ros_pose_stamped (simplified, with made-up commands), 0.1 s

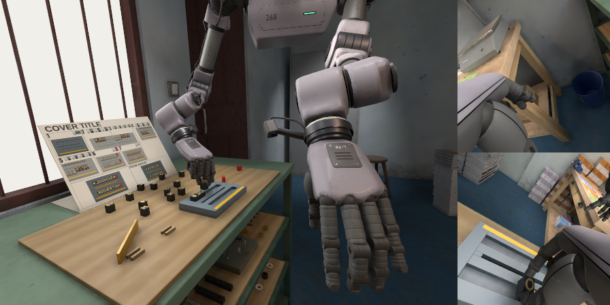R 283 -287 73, 0 1 -100, 54 84 1, 6, tips 14 31 124, 22 60 125, 5 45 62, -12 42 56, -28 40 51. L 622 -38 105, 0 0 -100, -100 0 0, 96, tips 15 12 123, 26 -105 124, 5 -106 125, -16 -106 122, -40 -102 103. Base. Camera 890 -128 292, -97 -12 -21, -12 99 -5
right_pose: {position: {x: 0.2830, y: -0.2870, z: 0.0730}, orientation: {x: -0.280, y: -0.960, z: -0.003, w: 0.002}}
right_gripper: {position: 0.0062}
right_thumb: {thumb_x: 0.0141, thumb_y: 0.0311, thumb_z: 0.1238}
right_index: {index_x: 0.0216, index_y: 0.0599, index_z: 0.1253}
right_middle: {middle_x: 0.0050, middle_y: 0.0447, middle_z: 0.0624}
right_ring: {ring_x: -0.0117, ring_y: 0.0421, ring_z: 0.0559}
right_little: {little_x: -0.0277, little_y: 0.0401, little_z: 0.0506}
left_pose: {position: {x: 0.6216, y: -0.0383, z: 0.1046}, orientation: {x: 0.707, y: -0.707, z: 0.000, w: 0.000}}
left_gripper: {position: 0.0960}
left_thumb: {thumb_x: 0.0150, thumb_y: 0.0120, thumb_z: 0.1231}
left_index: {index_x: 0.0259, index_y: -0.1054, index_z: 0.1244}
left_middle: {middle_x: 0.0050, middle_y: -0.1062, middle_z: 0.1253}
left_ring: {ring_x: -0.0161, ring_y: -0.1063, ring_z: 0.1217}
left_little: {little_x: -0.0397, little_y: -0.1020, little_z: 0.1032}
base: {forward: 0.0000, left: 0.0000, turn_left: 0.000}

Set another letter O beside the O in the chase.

right_pose: {position: {x: 0.2830, y: -0.2870, z: 0.0690}, orientation: {x: -0.301, y: -0.954, z: -0.003, w: 0.002}}
right_gripper: {position: 0.0000}
right_thumb: {thumb_x: 0.0167, thumb_y: 0.0430, thumb_z: 0.1203}
right_index: {index_x: 0.0206, index_y: 0.0477, index_z: 0.1210}
right_middle: {middle_x: 0.0050, middle_y: 0.0448, middle_z: 0.0624}
right_ring: {ring_x: -0.0116, ring_y: 0.0421, ring_z: 0.0559}
right_little: {little_x: -0.0273, little_y: 0.0394, little_z: 0.0512}
left_pose: {position: {x: 0.6215, y: -0.0380, z: 0.1045}, orientation: {x: 0.707, y: -0.707, z: 0.000, w: 0.000}}
base: {forward: 0.0000, left: -0.0001, turn_left: 0.000}
